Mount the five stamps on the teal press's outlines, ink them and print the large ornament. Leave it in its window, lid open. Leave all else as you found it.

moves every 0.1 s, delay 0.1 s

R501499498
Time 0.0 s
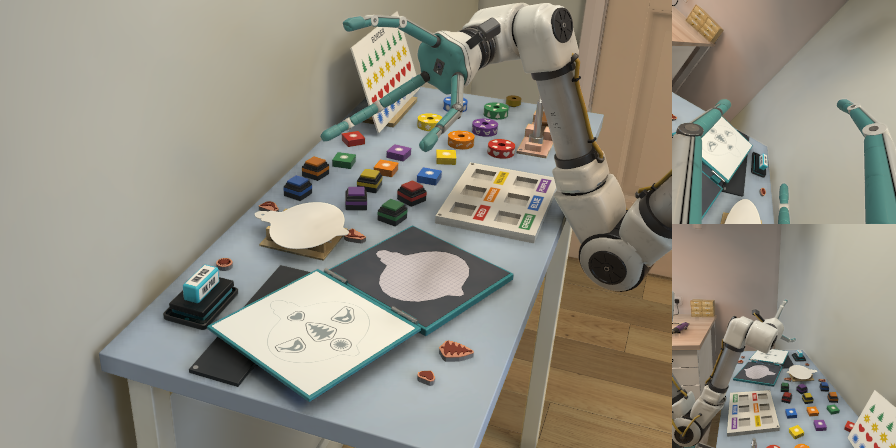C530 R509602502431507428429472565175t500404700i583548700m417548700e607671526

R500499499501500500500t500506500i495497500m505497500
R500500499503501499500t500512500i490494500m510494500
R499502500507503498500t500512500i490494500m510494500
R498504501511504496500t500511500i491495500m509495500
R496506502516506495500t500503500i499500500m501500500
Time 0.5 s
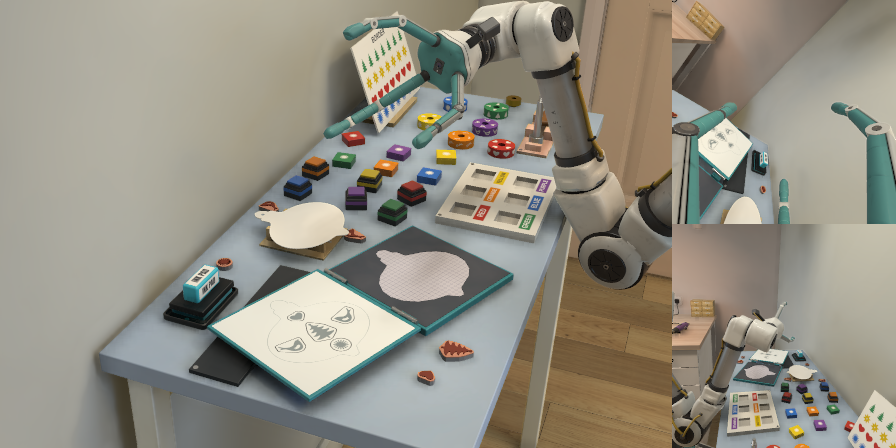C530 R509603502430510429430471565157t500415700i574542700m426542700e606671528

R495508503519507494500t500510501i487493502m513493502
R494509503521508494500t500502500i498499500m502499500
R495510503522508493500t500503499i498499499m502499499e491481525
R494510503522509493500t500503500i498498500m502498500e489480523
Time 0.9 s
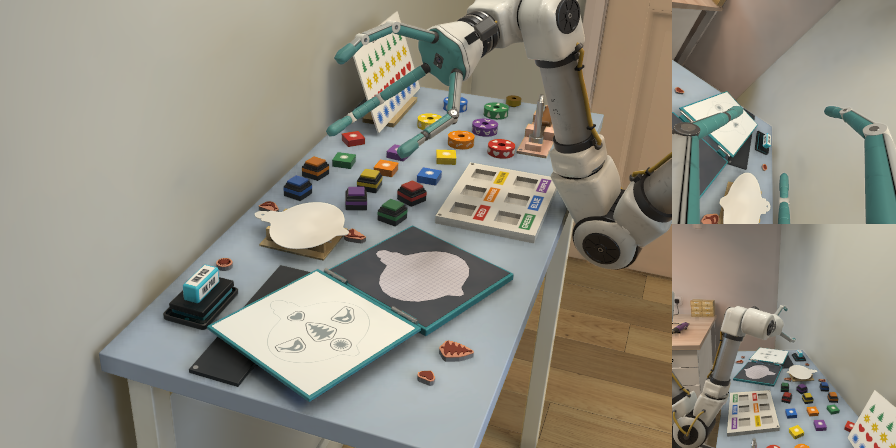C530 R507607504427527438432462563136t500425700i564537701m436537701e605666536

R494510503523509493500t500518501i479487501m521488501e488479522
R493508504523509494500t500501500i499499500m501499500e487478521
R497503500500500499500t500495499
Rm488507498
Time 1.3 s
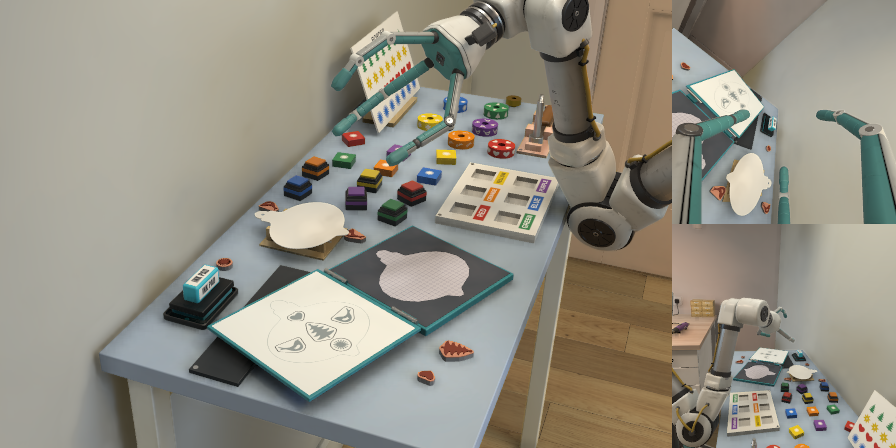C530 R507610504425540448434456561112t500435701i553530701m447531701e603662540

Ri504503499
hold
hold
R501500499
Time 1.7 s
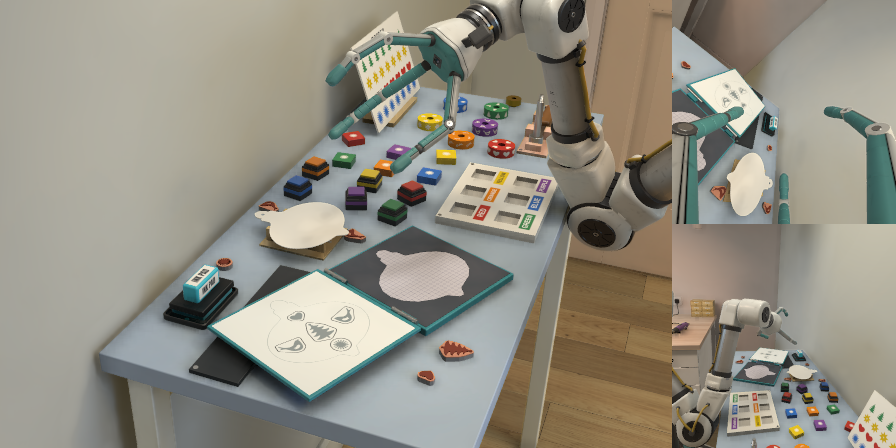C530 R506611504426541448433457561138t500425699i565538700m435538699e603662540

R504499497
R507499496
R509499495
hold
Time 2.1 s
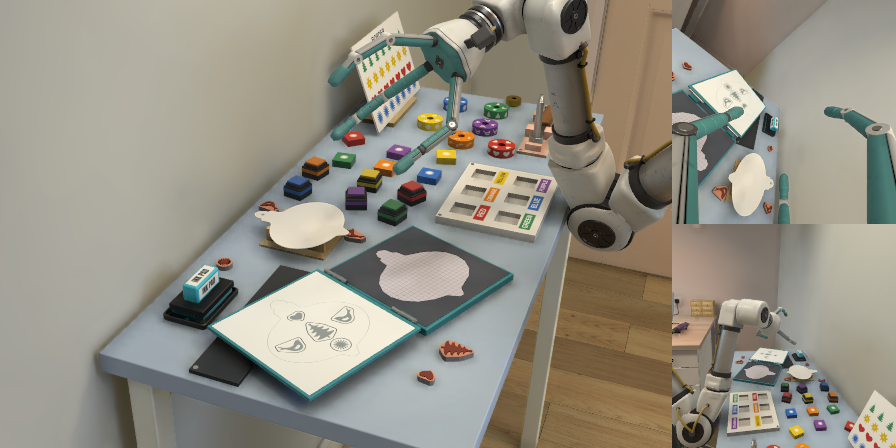C530 R507612504426541448433457561138t500425699i565538700m435538699e604663540

hold
hold
hold
hold
Re512494515
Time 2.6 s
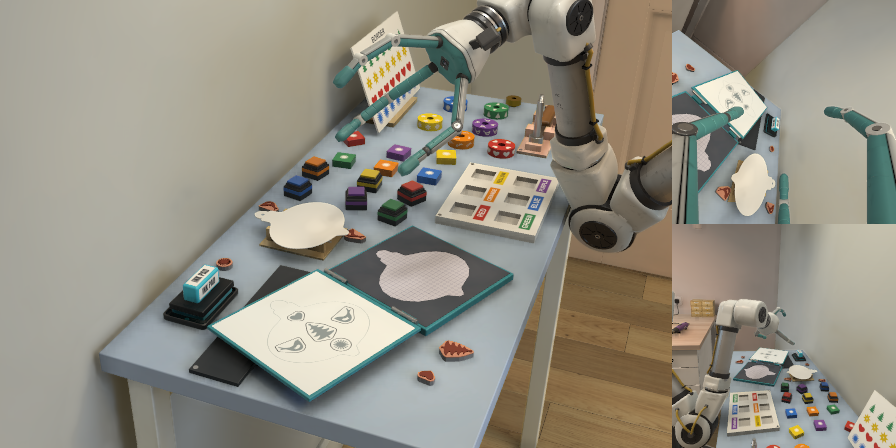C530 R508612503426541448433457561138t500425699i565538700m435538699e605663540

Re522488530
Re529481540
Re532477543
Re532473542
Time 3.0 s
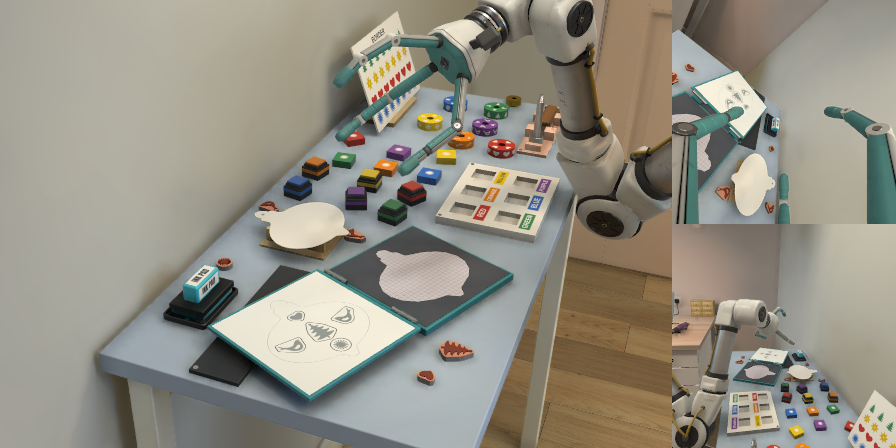C530 R508612503426541448433457561138t500425699i565538700m435538699e610660547

Re532471540
Re531468538
Re529466536
Re525469530
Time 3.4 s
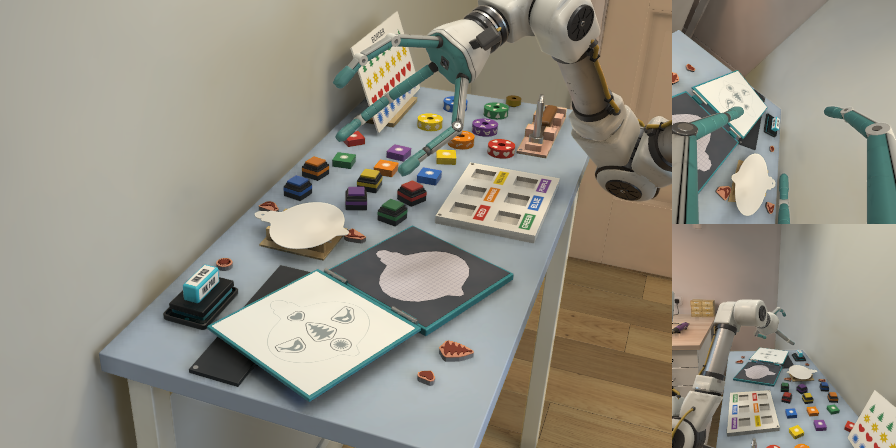C530 R508612503426542448433457561138t500425699i565538700m435538699e619650561

hold
hold
hold
hold
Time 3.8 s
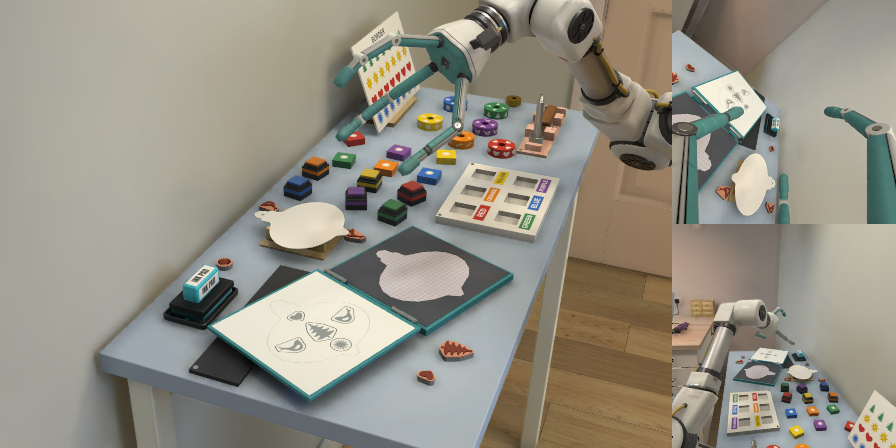C530 R508612503426541448433457561138t500425699i565538700m435538699e625642568

R500500499502501500500
R499501500505502499500
R497503501509503498500
R494505502513505496500
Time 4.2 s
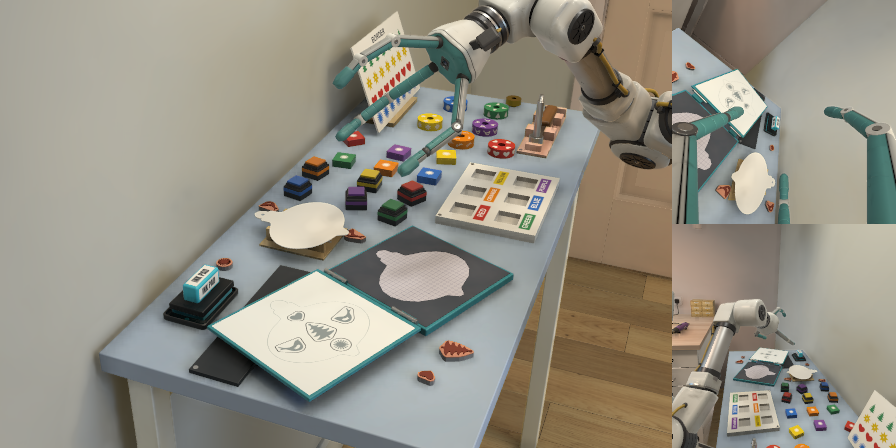C530 R508612504425542449434456561138t500425699i565538700m435538699e625642568

R492508503517506495500
R491509503520508495500
R491510504522508495500
R491511504523509495500
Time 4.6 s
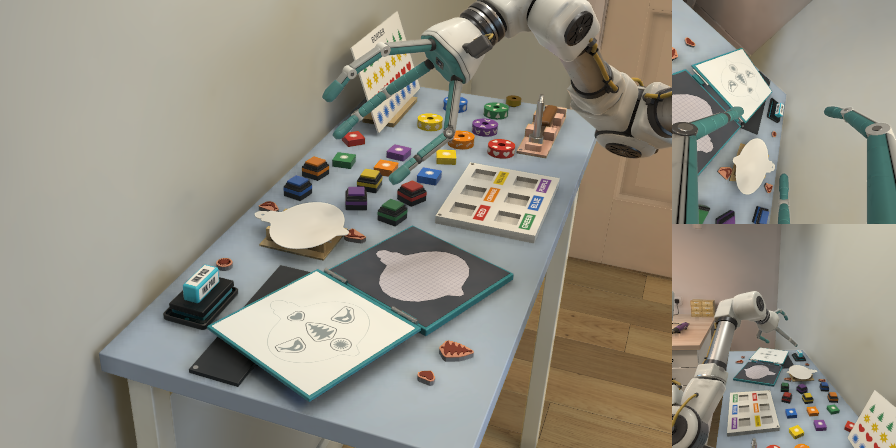C530 R506616506425554462435449556138t500425699i565538700m435538699e617637570

R490511504523509495500
R490512504523509495500
R490512504523509495500
R490512504522509494500
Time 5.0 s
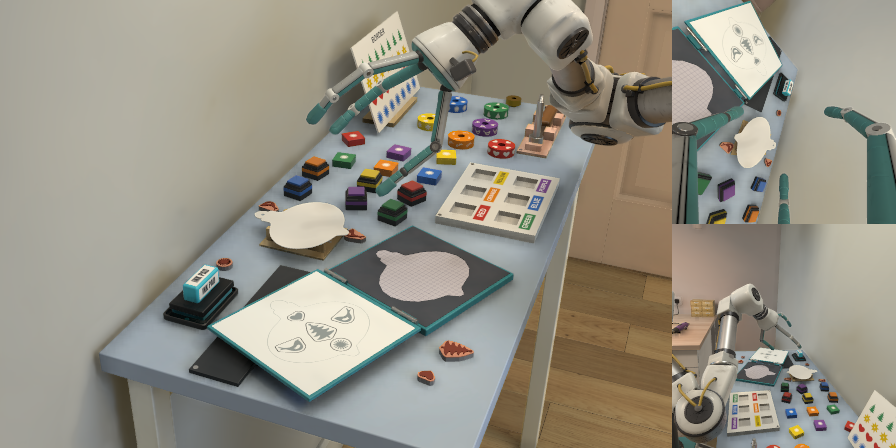C530 R502621509426565485437439548138t500425699i565538700m435538699e605632569

R489513504520507492500
R489513505517506490500
R488514506511504486500e475476496
R488514507506502482500e479467501
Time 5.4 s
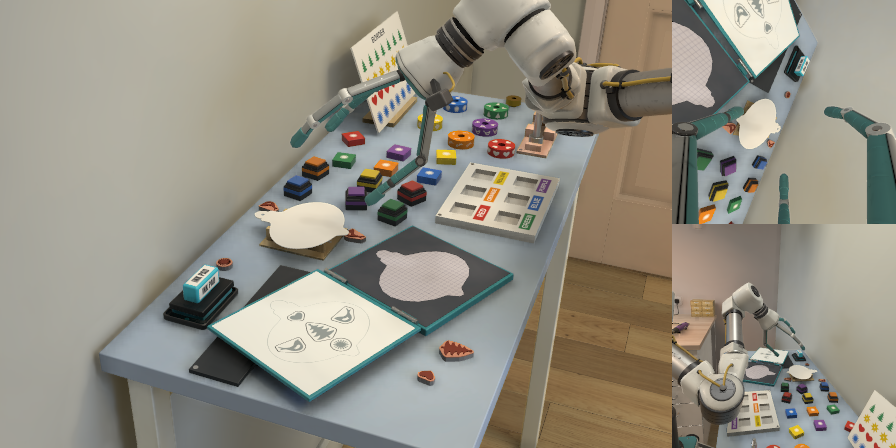C530 R499626513432573507435435539138t500425699i565538700m435538699e593627565

R488514508502501478500e482458505
R488515508499500476500e484454506
R487515508498500476500e484452504
R487515508497500476500e484453501
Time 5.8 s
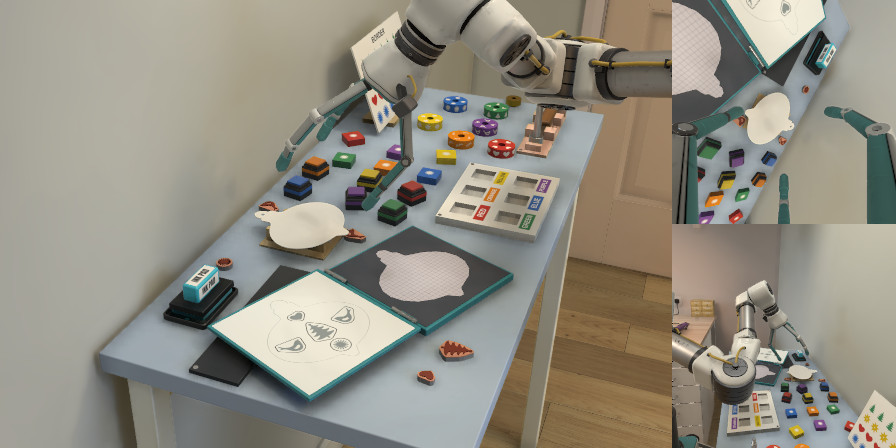C530 R496632516450586512422449537138t500425699i565538700m435538699e586615566

R488514508497500477500e484458498
R489512507497500480500e485464495
R492509504497499485500e488473495
R495505503498500490500e492481496
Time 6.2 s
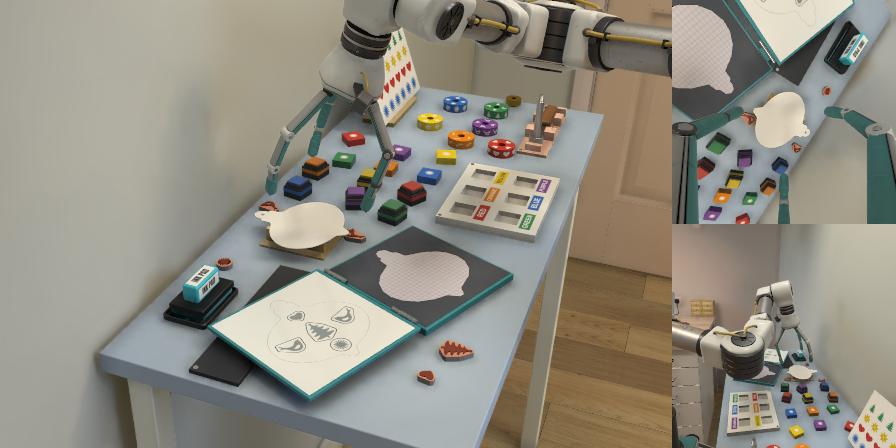C530 R493638519475596509412473539138t500425699i565538700m435538699e579600565

hold
hold
R500499499500500499500
hold
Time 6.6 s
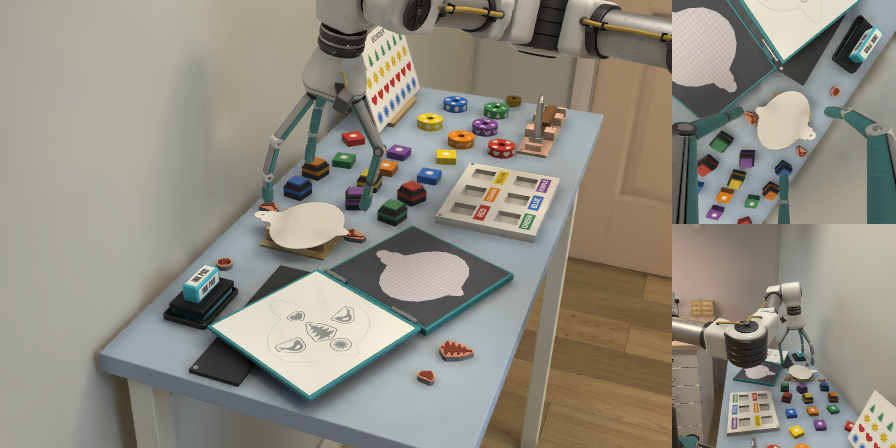C530 R492640520483598507410482539138t500425699i565538700m435538699e577595564

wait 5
R501498498
hold
hold
hold
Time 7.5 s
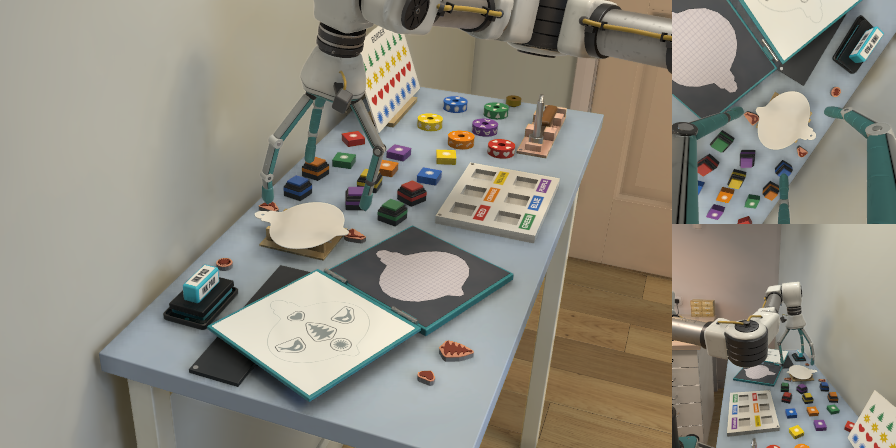C530 R492640520484598507410483539138t500425699i565538700m435538699e577595564

R499503499499500499500e500498500
R497508499498499497500e498496499
R495517500497499493500e495494496
R493525501496500490500e491499492
R493529502496500490500e489504490
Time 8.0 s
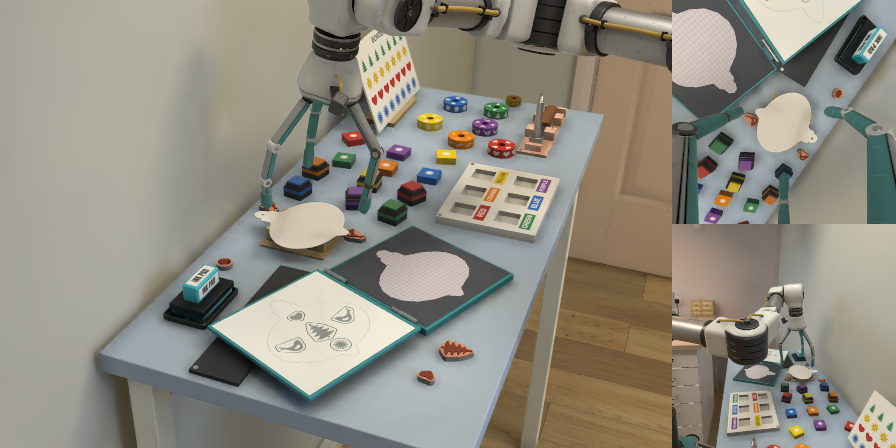C530 R492643520487599505409486539138t500425699i565538700m435538699e576593563

R493528501496500491500
R496523501497500494500
R498517500
R500512499
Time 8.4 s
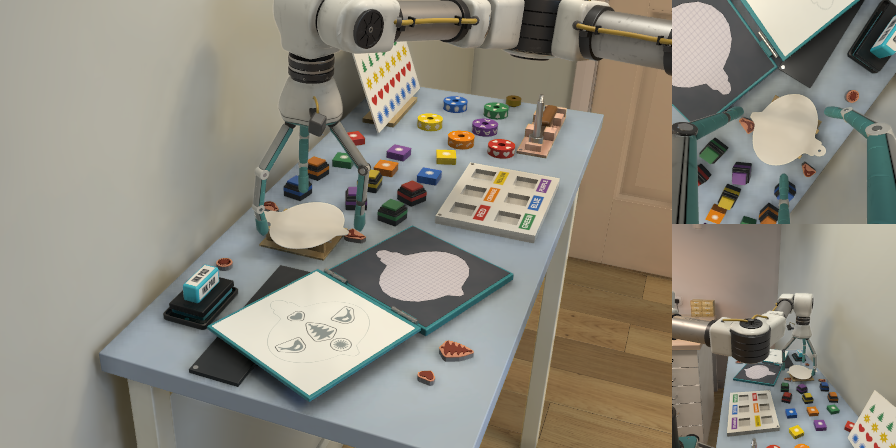C530 R490652520498600500408498539138t500425699i565538700m435538699e573595560

R500507499
hold
hold
hold
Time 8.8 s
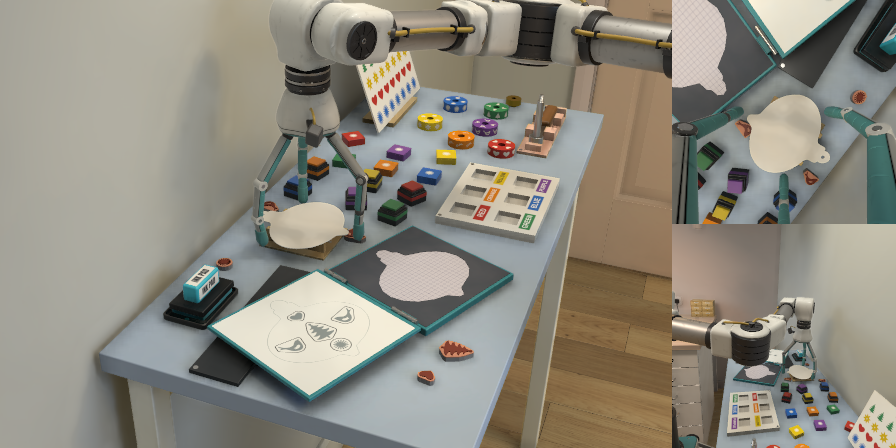C530 R490656520499600500408499539138t500425699i565538700m435538699e573597560

Rt500506500i496497500m505497500
Rt500511500i491495500m510494500
Rt500502500i498499500m503499500
Rt500502500i498499500m503499500
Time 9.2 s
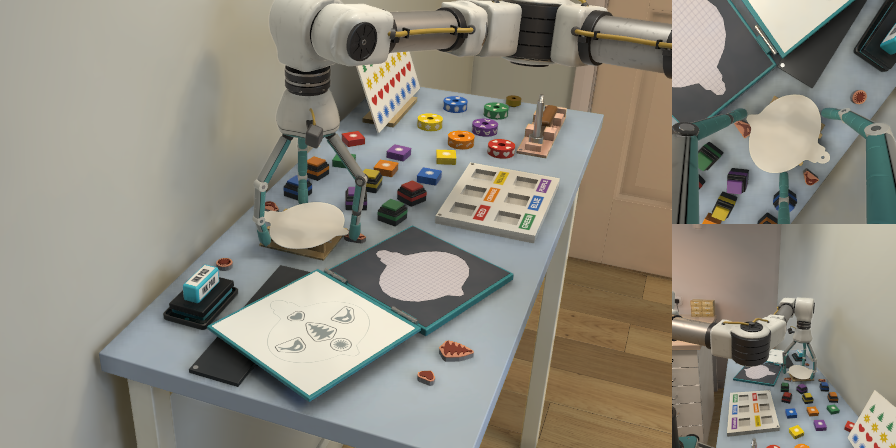C530 R490656520499600500408499539123t500432699i559534700m441534699e573597560

Rt500503500i498499500m503498500
Ri497498500
hold
Rt500502500
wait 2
R501497498
R501495498
R503490497
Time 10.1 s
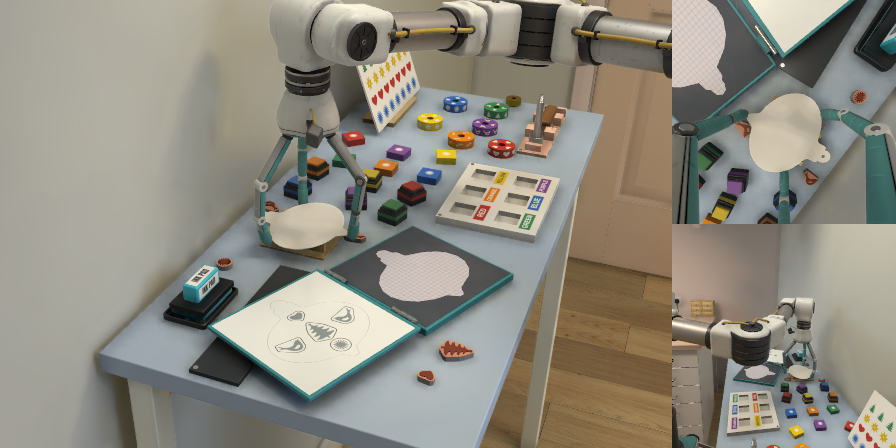C530 R490656520499600500408499539122t500433699i559534700m442534699e573597560

R506487495500501500500
R513486490500503500500
R522487484500506499500
R532490477500509499500
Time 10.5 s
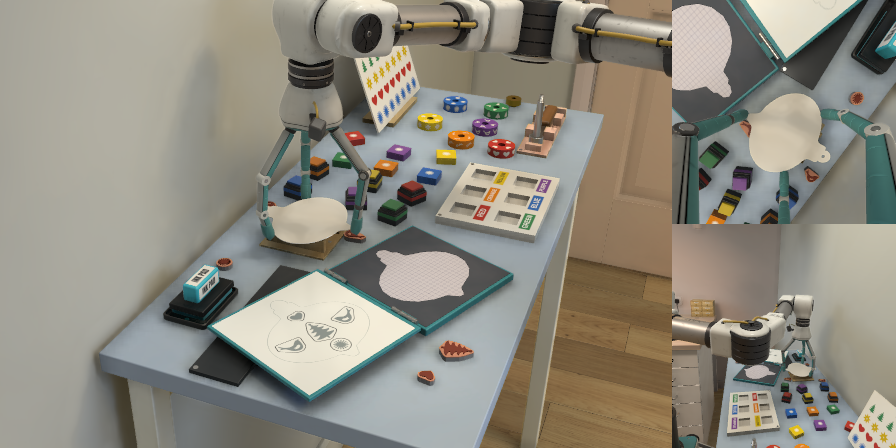C530 R492653519499600500409499540122t500433699i559534700m442534699e573596560

R541494471500512500500e513493512
R547497467500514500500e515487514
R550498465500514499500e514488513
R552499463500514499500e512494510
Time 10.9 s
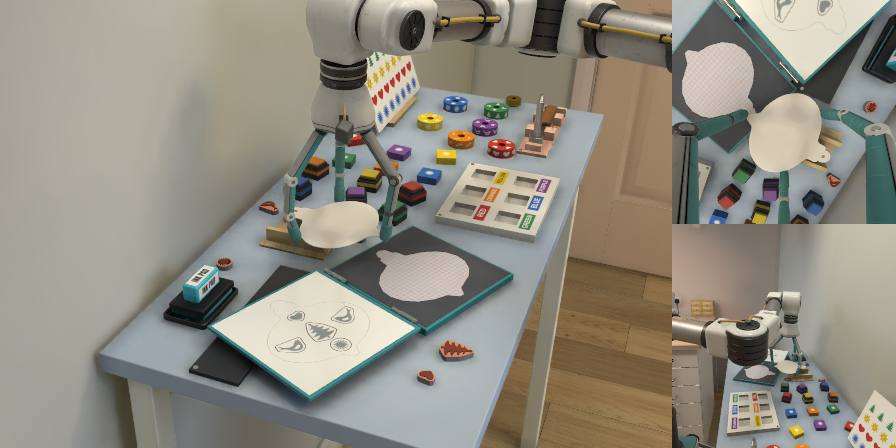C530 R503650511499600500414499551122t500433699i559534700m442534699e577594564

R551500464500514499500
R548501466500514499500
R543503470500512499500
R533505476499510499500
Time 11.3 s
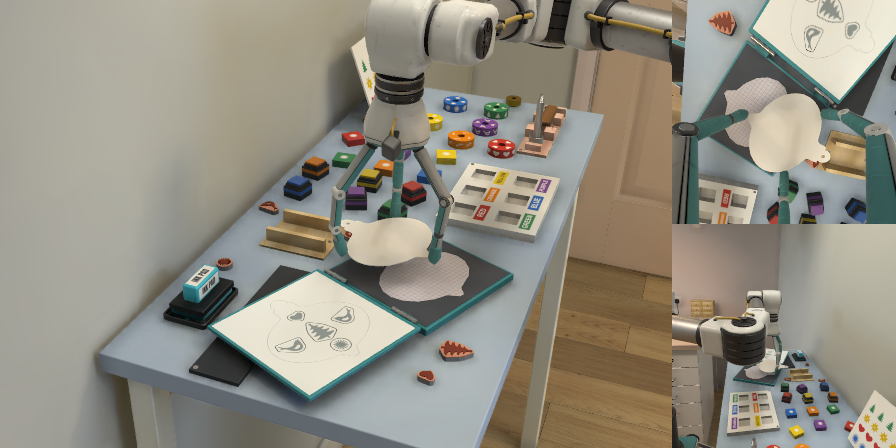C530 R520650499499600501424499564122t500433699i559534700m442534699e580592566

R523506483499507499500
R513506489
R506506494
hold
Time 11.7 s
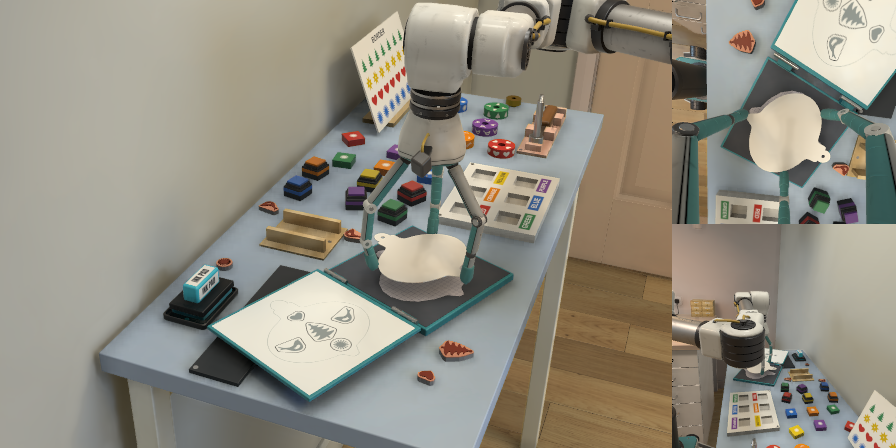C530 R529652493500600500430500571122t500433699i559534700m442534699e581594567

hold
R501500499
hold
hold
hold
